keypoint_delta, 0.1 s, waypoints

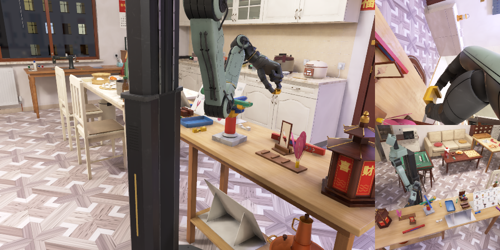R 412 229 1283, 31 79 -53, 87 0 50, 14, tips 20 33 148, 21 79 150, 8 53 77, -14 49 69. Base. Camera 556, 1 31 95, 100 -2 0

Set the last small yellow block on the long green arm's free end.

R500499500512502508489502495t501514497i502487497m500500500r500500500 B500500525
